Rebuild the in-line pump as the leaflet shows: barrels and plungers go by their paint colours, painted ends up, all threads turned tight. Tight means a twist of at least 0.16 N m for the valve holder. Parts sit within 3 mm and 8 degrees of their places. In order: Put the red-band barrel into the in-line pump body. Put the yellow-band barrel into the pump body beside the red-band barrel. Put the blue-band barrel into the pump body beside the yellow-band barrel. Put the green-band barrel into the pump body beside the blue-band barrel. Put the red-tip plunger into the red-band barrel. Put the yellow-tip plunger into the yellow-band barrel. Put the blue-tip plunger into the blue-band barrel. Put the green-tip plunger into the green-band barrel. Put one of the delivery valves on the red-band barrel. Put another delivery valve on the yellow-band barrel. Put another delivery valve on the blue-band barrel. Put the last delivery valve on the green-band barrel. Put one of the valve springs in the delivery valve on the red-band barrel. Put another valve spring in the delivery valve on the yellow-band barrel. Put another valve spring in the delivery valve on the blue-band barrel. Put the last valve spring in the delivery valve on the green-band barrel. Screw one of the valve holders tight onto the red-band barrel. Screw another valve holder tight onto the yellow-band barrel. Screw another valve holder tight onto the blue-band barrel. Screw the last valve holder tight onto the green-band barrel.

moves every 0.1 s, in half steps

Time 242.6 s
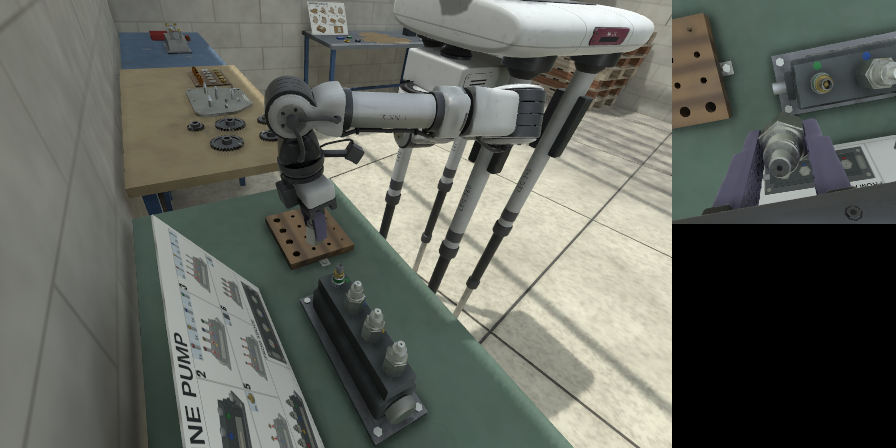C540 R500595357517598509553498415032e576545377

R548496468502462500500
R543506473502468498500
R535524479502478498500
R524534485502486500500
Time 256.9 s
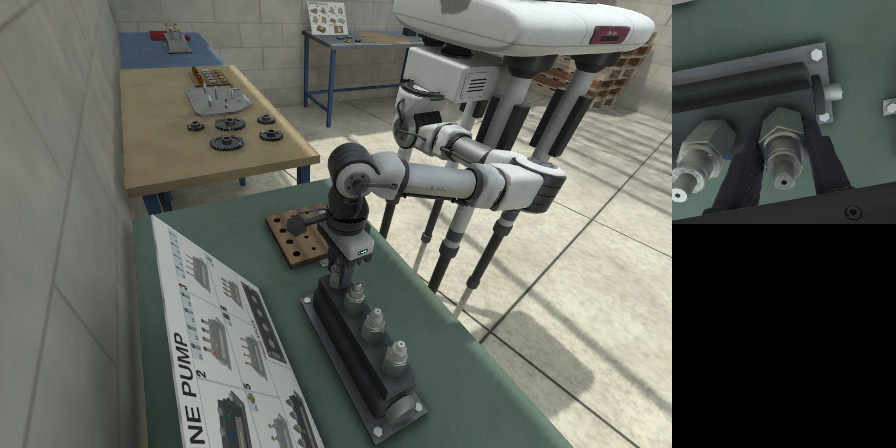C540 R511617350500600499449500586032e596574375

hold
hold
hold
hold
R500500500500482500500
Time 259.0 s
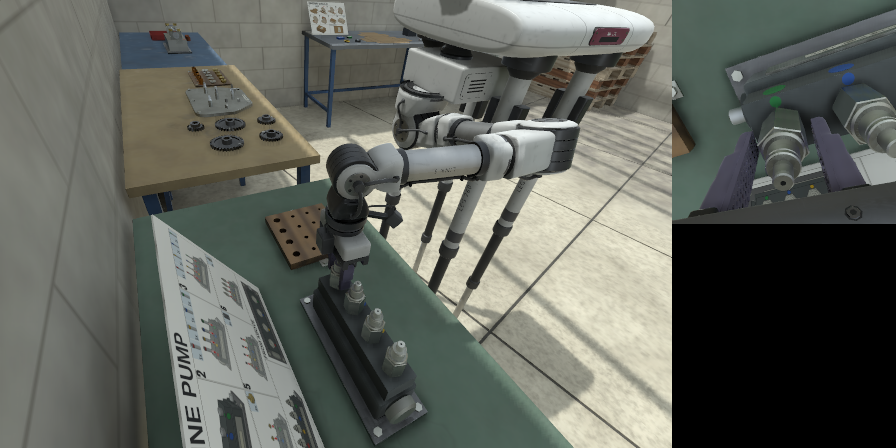C540 R511617350500600500548500412044e596556379

R500500500500394500500e500494502
R500500500500392500500e502500500
R500500500500392500500
R500500500500394500500e500500500
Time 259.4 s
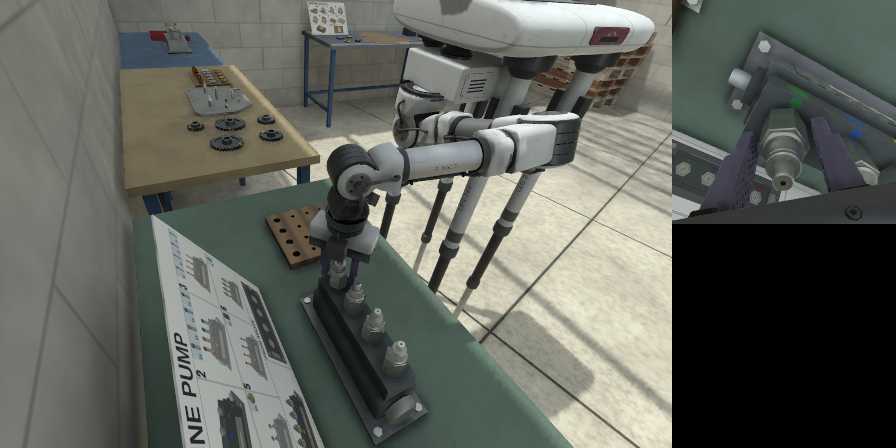C540 R511617350500600500597500474044e595553379

R500498500500394500500e500508498
R500500500500394500500e498498500
R500500500500392498500e498504498
R500500500500392500500
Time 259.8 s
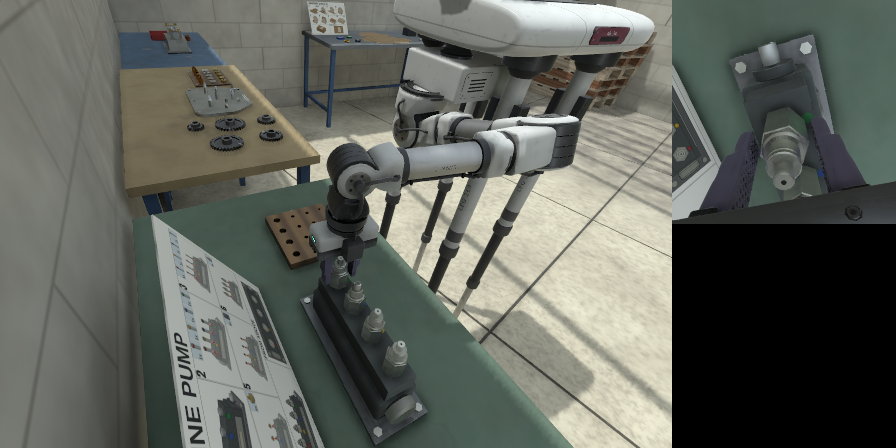C540 R511617350500600500586500552044e596554379

R498500500500394500500e500502500
R500498500500410500500e501512496
R500500500500450500500
hold
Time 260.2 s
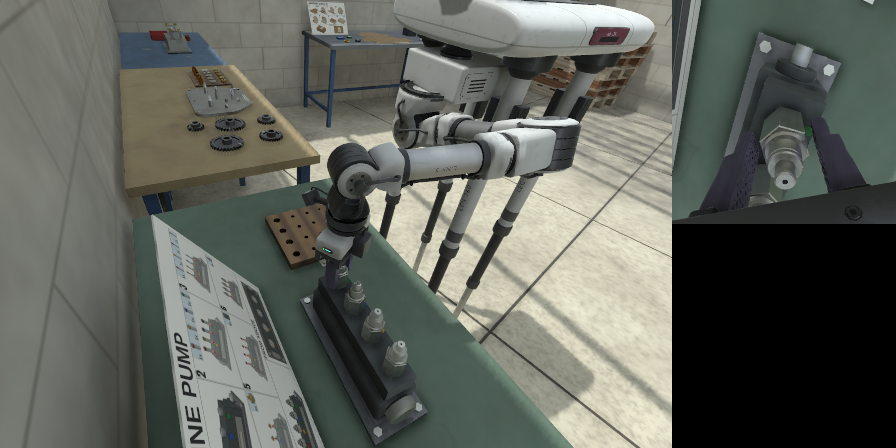C540 R511617350499600500548501587044e596555379

hold
R500500500500502500476
hold
hold
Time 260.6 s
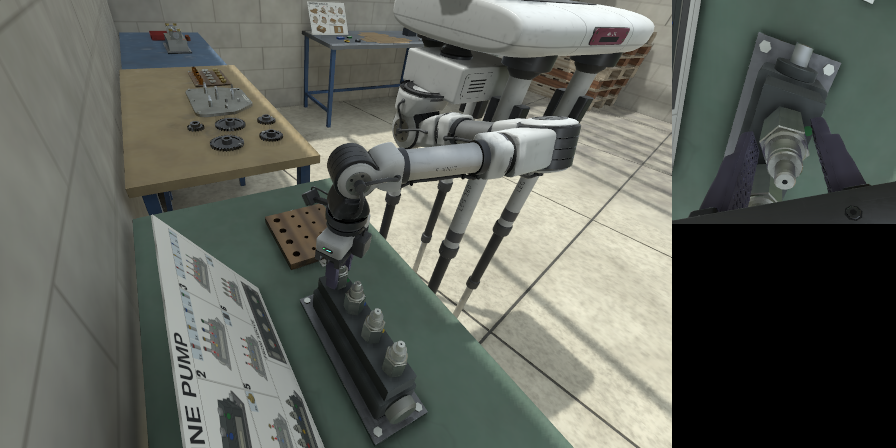C540 R511617350499600500549501587042e596555379

hold
hold
hold
R498500500500502500500
R498500500500536500500
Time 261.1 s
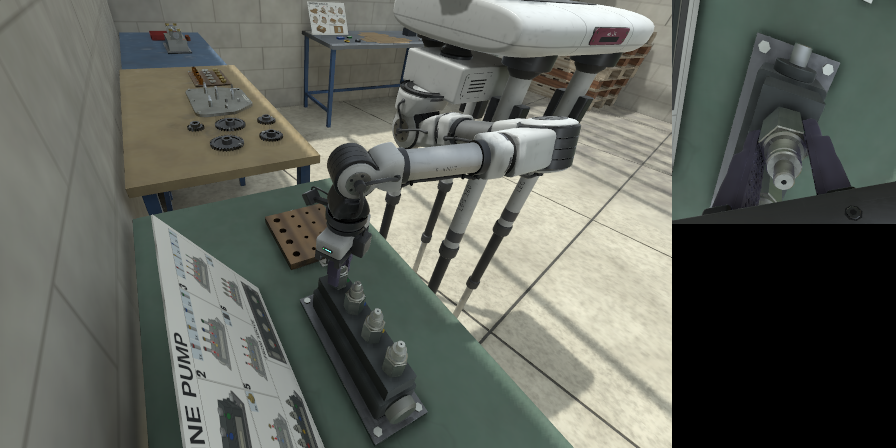C540 R511617350500600500552501585032e596555379

R498500500500578500500
R498500500500602500500
R498500500500608500500e502534490
R498500500500608500500
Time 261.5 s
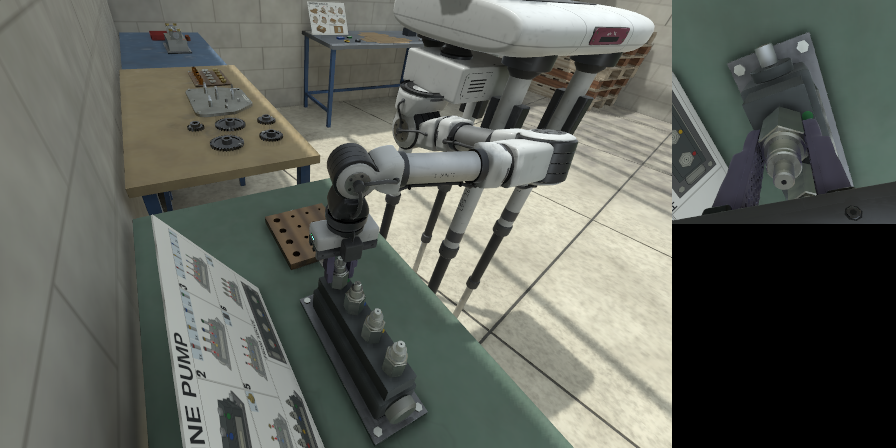C540 R511617350500600500593500537032e596561377

R498500500500608500500
R498500500500608500500
R498500500500608500500
R498500500500608502500
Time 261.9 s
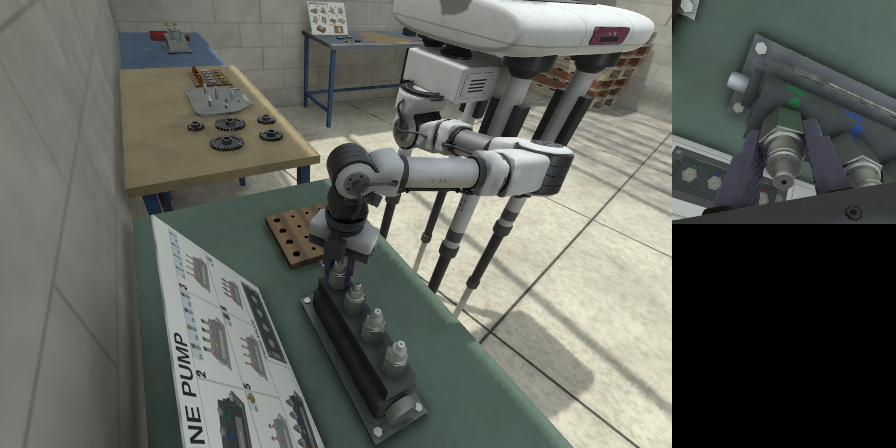C540 R511617350500600500586500449032e596565376

R498500500500608502500
R498500500500608500500
R498500500500608500500
R498500500500608502500
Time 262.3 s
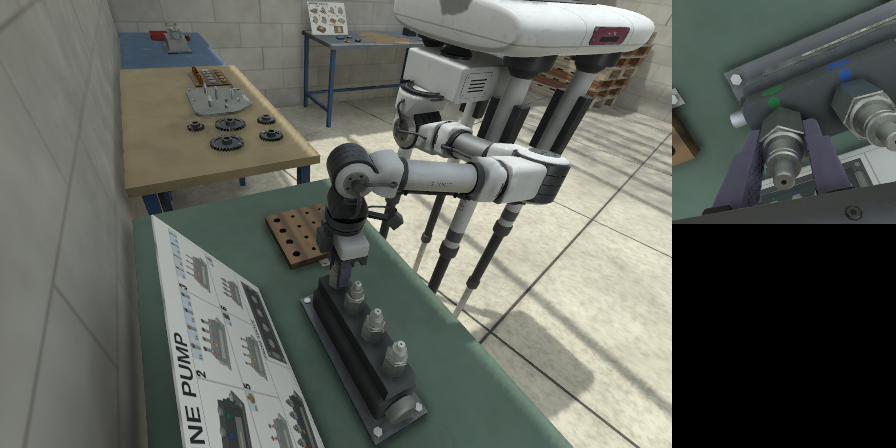C540 R511617350500600499523499403032e596569375

R498500500500608502500e499526496
R498500500500608500500
R498500500500606500500
R498500500502606500500
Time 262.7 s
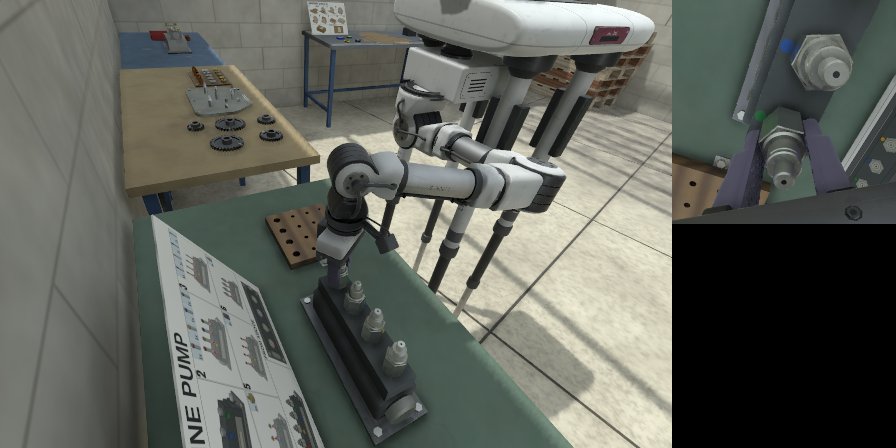C540 R511617350500600499446499416032e596574375

R498500500502608500500e502488502
R498500500500608500500
R498500500500606500500
R498500500502608500500
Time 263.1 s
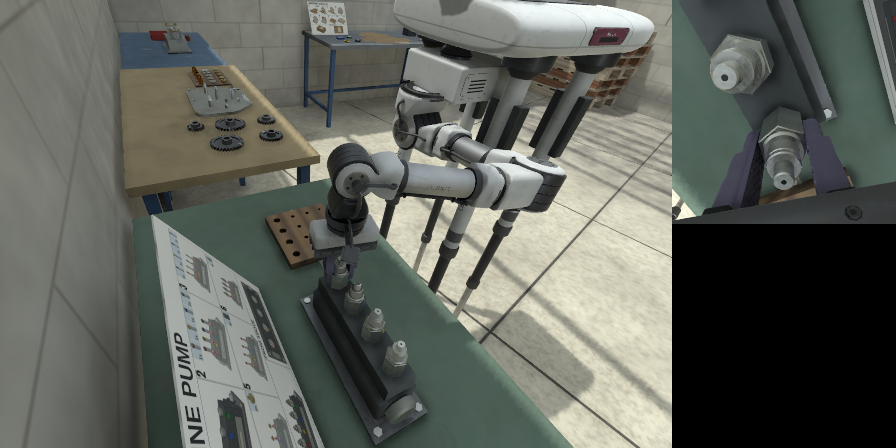C540 R511617350500600499402500481032e596573375

R498500500500608500500
R498500500500608500500e500496500
R498500500500608500500e500480502
R498500500500606500500
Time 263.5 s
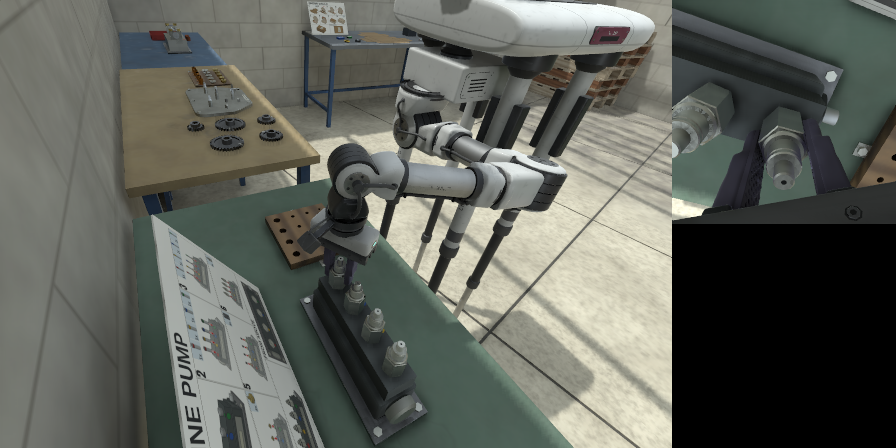C540 R511617350500600499419500558032e596573375

R498500500500604500500
R498500500500572500500
hold
hold
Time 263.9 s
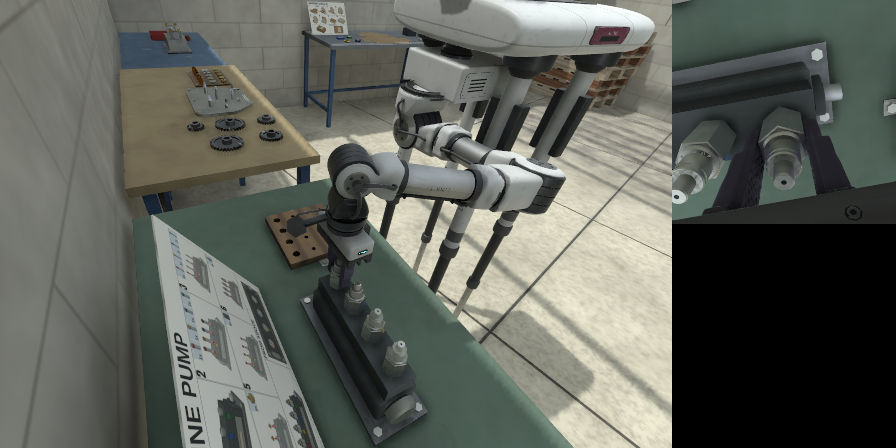C540 R511617350500600499449500586032e596574375

R498500500500500500500
hold
R500500500
hold
hold
hold
R500500500500500500512
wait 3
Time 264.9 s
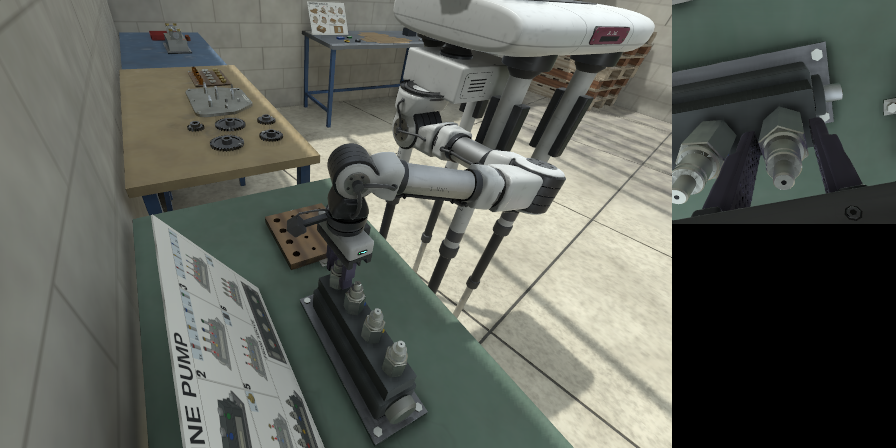C540 R511617350500600499450500586044e596574375

hold
R500500500500472500500
R498500500500428500500
R498500500500402500500
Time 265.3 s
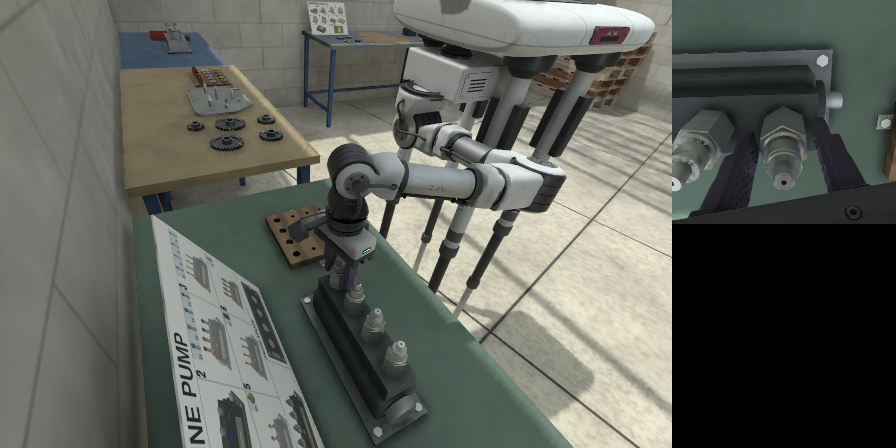C540 R511617350500600499430500571044e596573375

R500500500500394500500
R500500500500392500500
R500500500500392500500
R500500500500394500500
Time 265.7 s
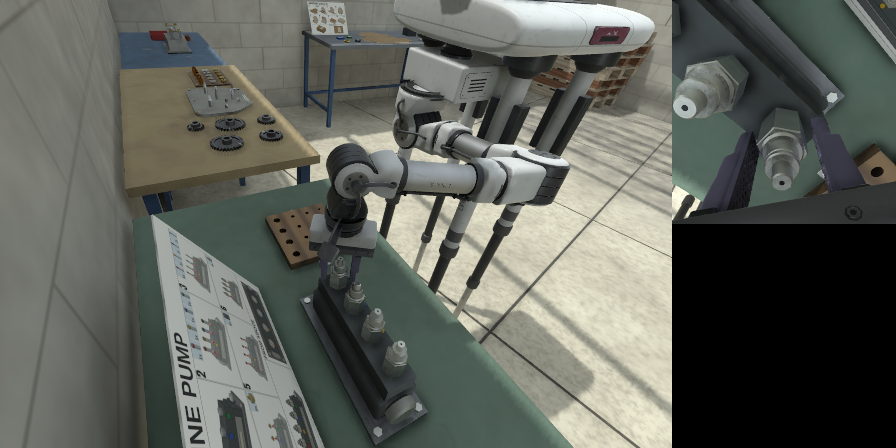C540 R511617350500600499400500499044e596569375

R500500500500394500500
R500500500500394500500
R500500500500392500500
R502500500500392500500
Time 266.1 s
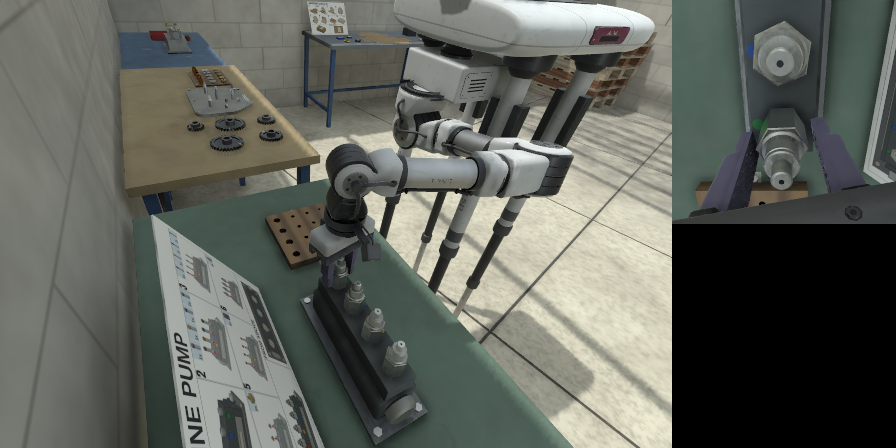C540 R511617350500600499432500427044e596565376

R500500500500394502500
R500500498500394502500
R500500500500394500500
R500500500500392500500
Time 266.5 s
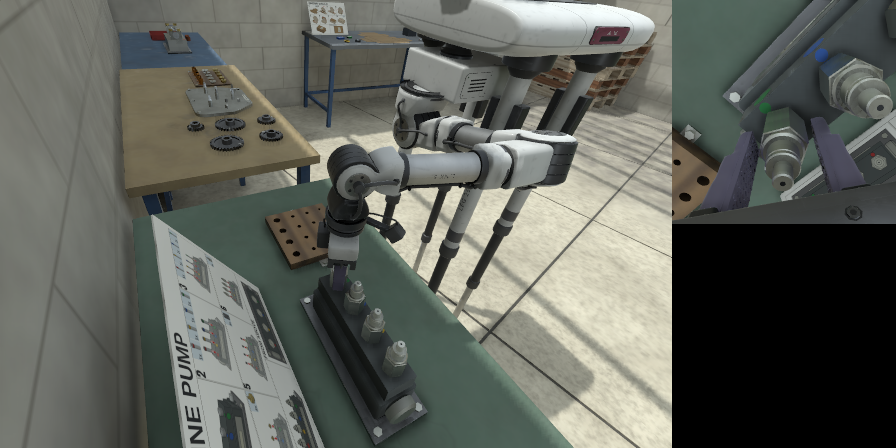C540 R511617350500600499505499400044e596560377

R500500500500392500500
R502500500500394500500
R500500500500394500500
R500500500500394500500e497486503
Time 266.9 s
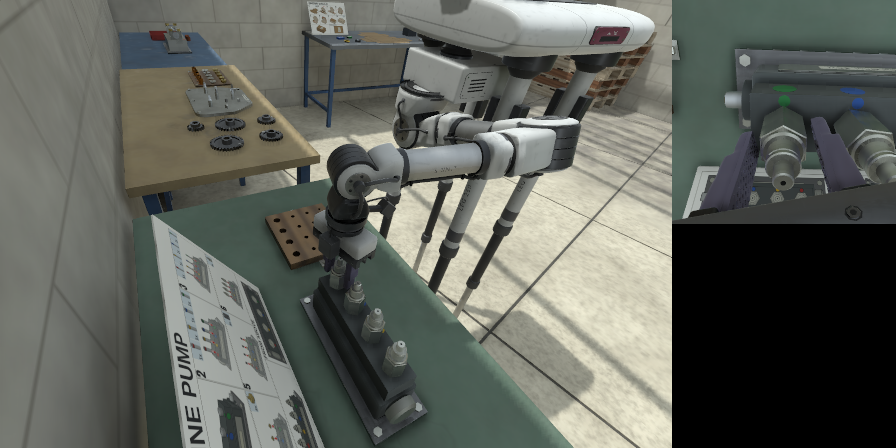C540 R511617350500600499576500435044e596554379

R498500500500394500500e500500500
R500500500500392500500
R500498500500392500500e500506498
R500498500500394500500e501510496
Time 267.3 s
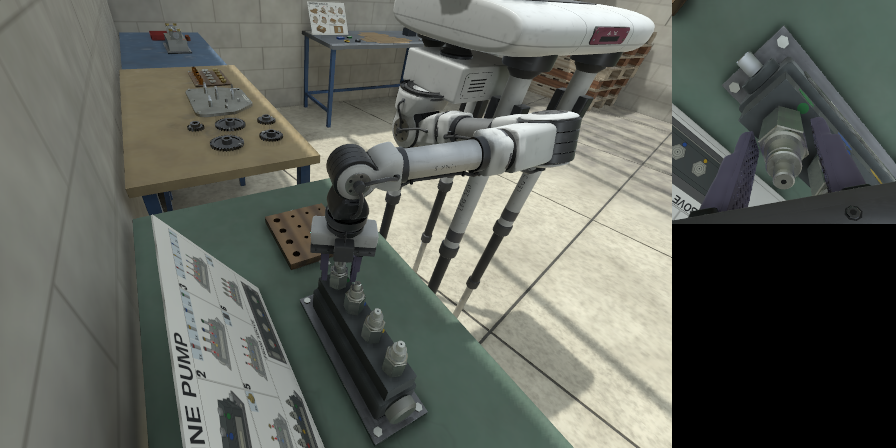C540 R511617350500600499600500500044e596554379

R500502500500394500500e498498500
R500500500500394500500e498506498
R500498500500394500500
R500500500500420500500
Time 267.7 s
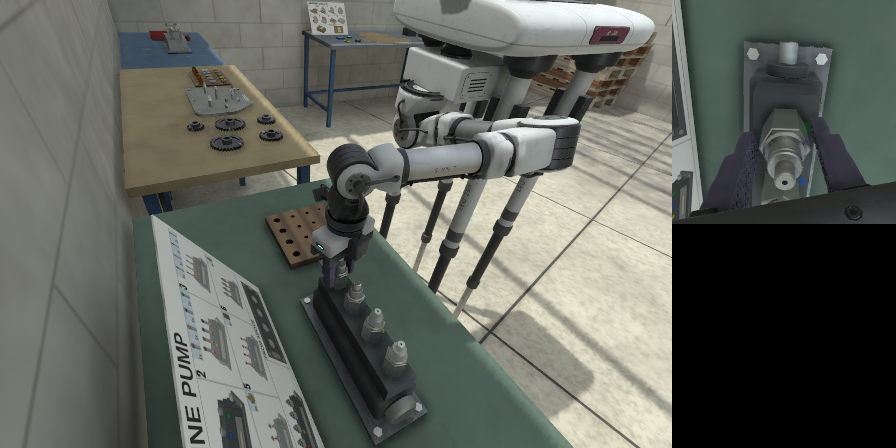C540 R511617350500600499570501571044e596554379

R500500500500464500500
R500500500500492500500
hold
R500500500500500500476
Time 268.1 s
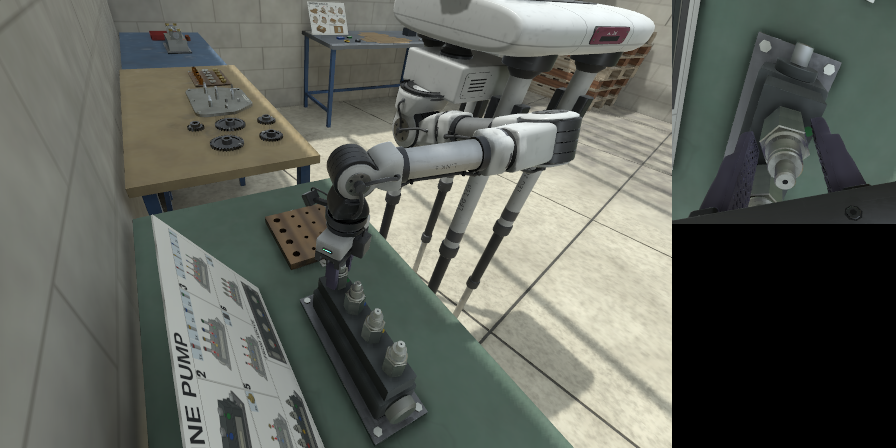C540 R511617350500600499549501587044e595553380

hold
hold
hold
hold
hold
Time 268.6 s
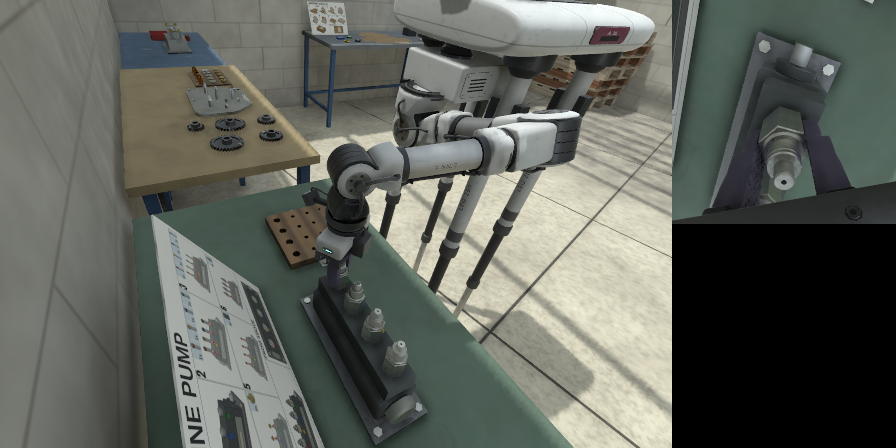C540 R511617350500600499549501587032e595553380

hold
R498500500500528500500
R498500500500570500500
R498500500500596500500e504532491
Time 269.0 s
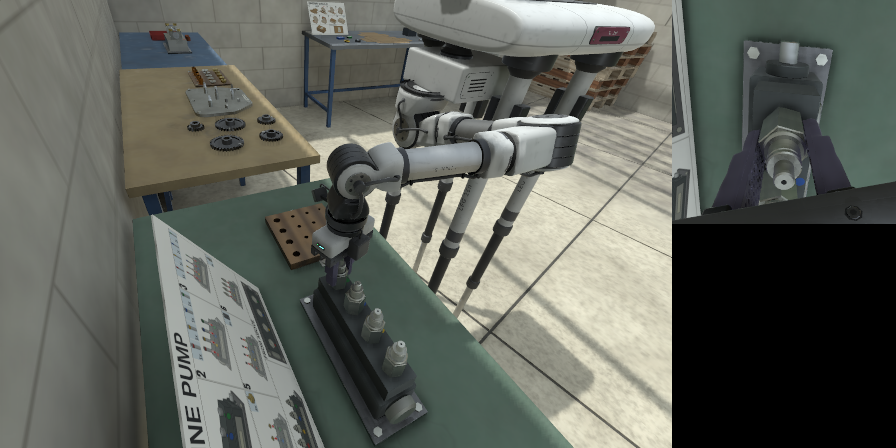C540 R511617350500600499575501566032e596554379

R500500500500604500500
R500500500500606500500
R500500500500606500500
R498500500500604500500
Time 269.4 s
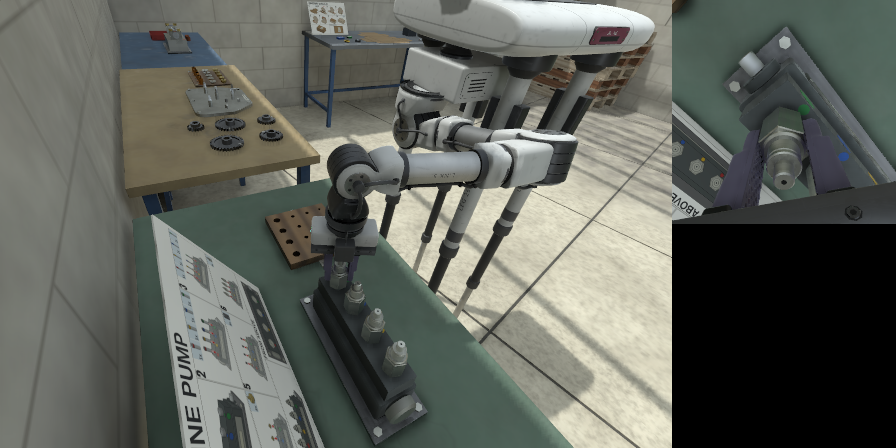C540 R511617350500600499600500493032e596561377

R498500500500604500500
R498500500500606500500
R498500500500606500500
R498500500500604500500
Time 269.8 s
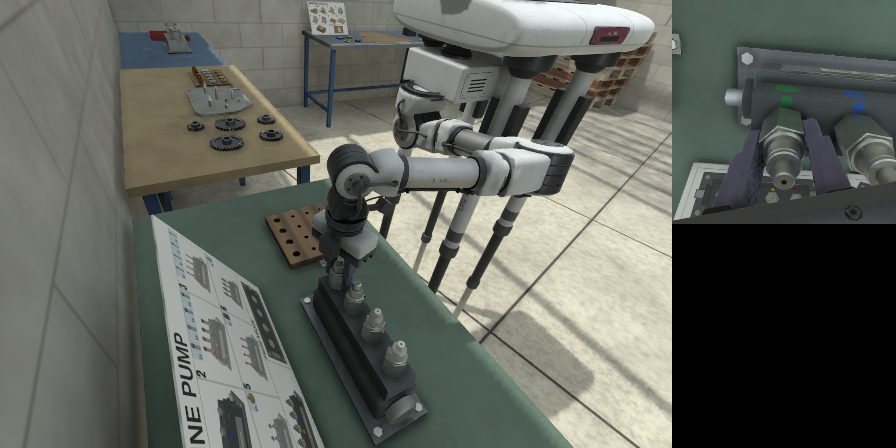C540 R511617350500600499565500424032e596565376

R498500500500604500500e499528494
R498500500500604500500
R498500500500604500500
R498500500500606500500
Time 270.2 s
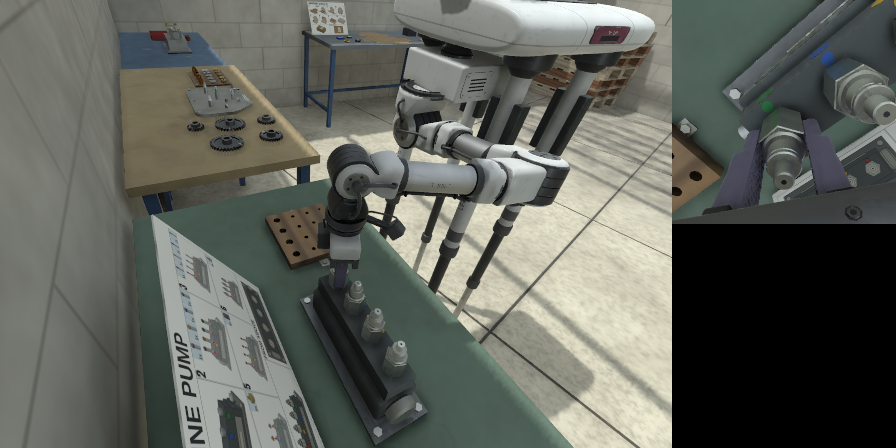C540 R511617350500600499493499400032e596570375

R498500500500606500500
R498500500500604500500
R498500500500604500500
R498500500500604500500
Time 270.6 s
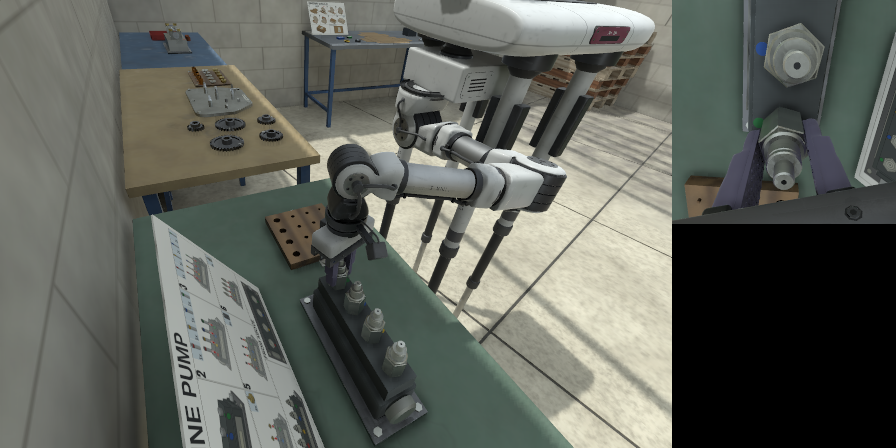C540 R511617350500600499424500435032e596573375

R498500500500606500500
R498500500500606500500e502486502
R498500500500604500500
R498500500500596500500
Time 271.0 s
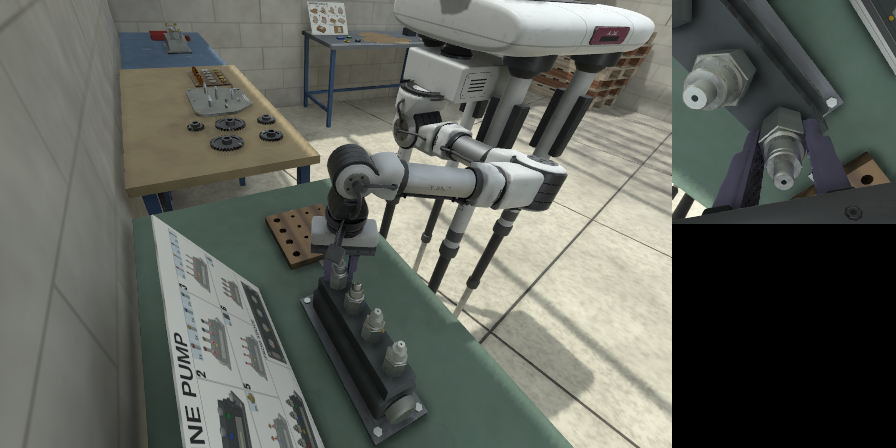C540 R511617350500600499400500507032e596573375

R498500500500584500500
R498500500500570500500
R498500500500556500500
R498500500500542500500
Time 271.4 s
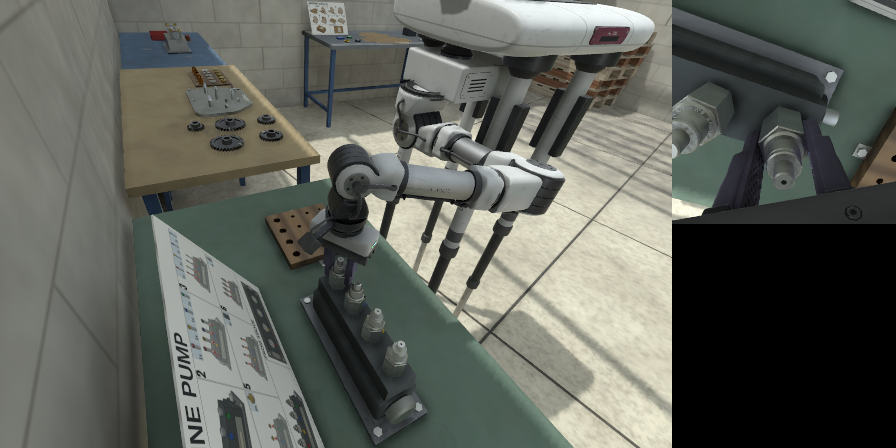C540 R511617350500600499415500552032e596575375

R498500500500532500500
R498500500500520500500
R498500500500510500500
hold
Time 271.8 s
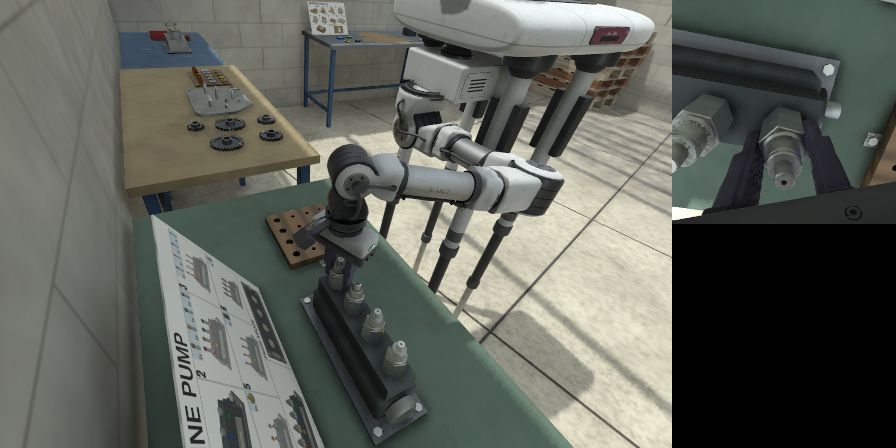C540 R511617350500600499422500562032e596575374

hold
R498500500500500500528
hold
hold
hold
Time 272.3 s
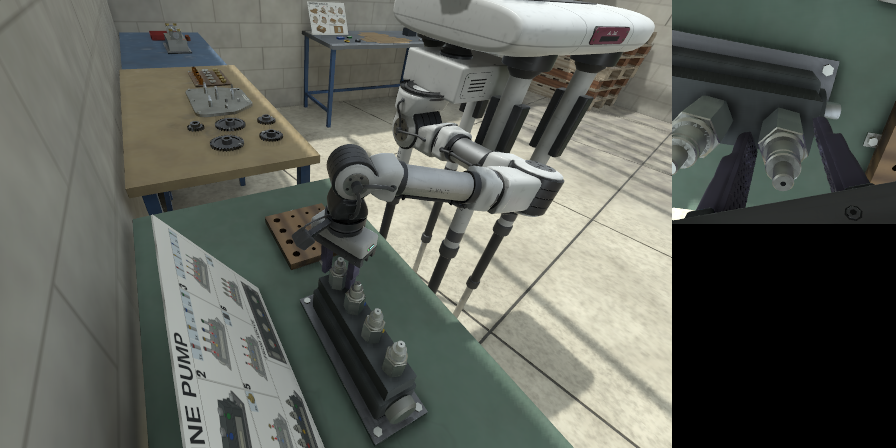C540 R511617350500600499422500562054e596575374

hold
hold
R500498500
R500486500
R500470500e501464504
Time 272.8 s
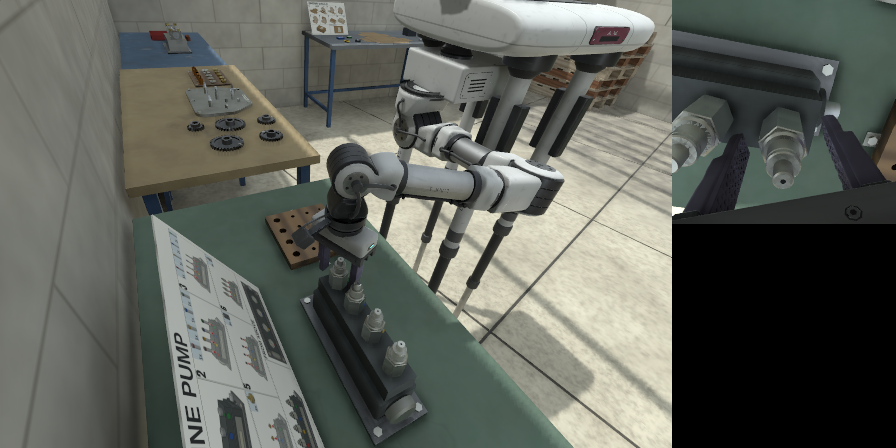C540 R511616350500600499422500562060e596574374

R500444500e502436511
R502422502
R499408512
R498408526
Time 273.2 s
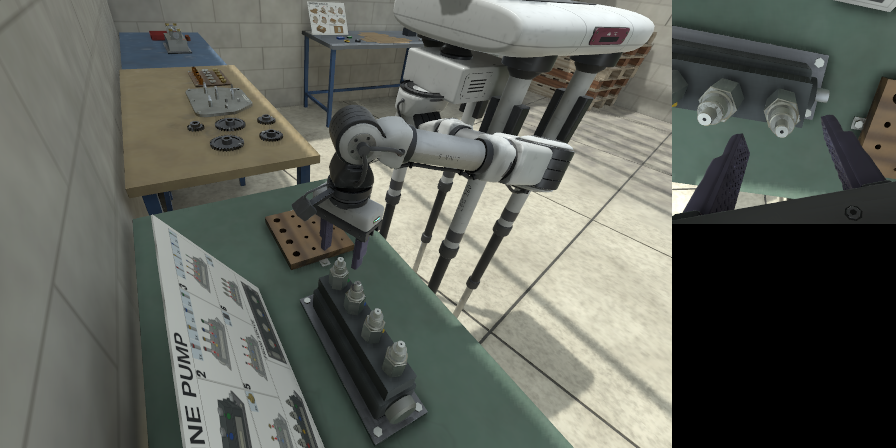C540 R511600351500600499422500562060e595562376

R497432557
R495458585
R494478597
R495488595
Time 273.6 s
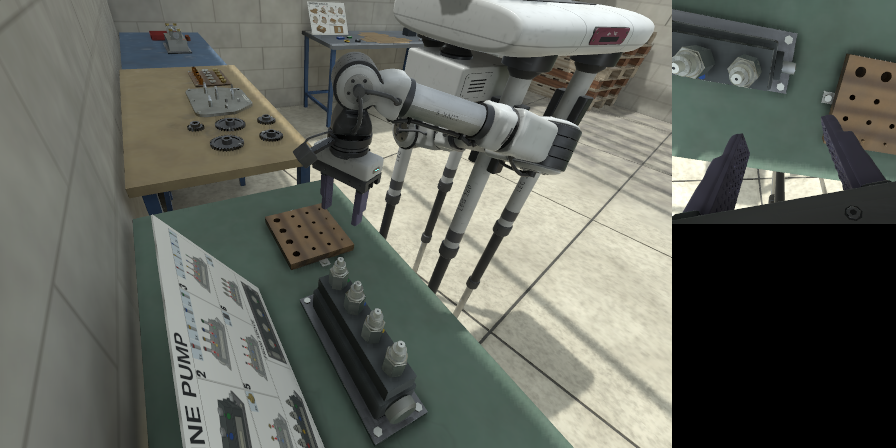C540 R509590367500600499422501562060e595555379

R496494581e505482507
R495498565e503484507
R498500543
R499500524
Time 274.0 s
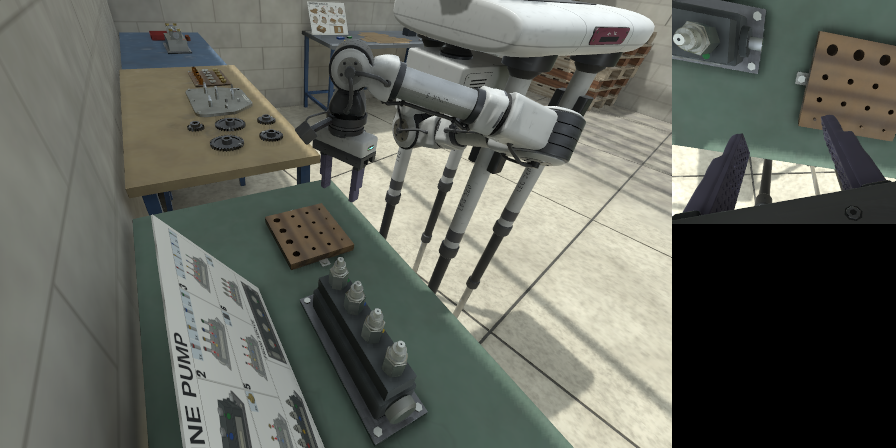C540 R509589381500600499422501562060e596552380

R499498512
R499500504
hold
hold
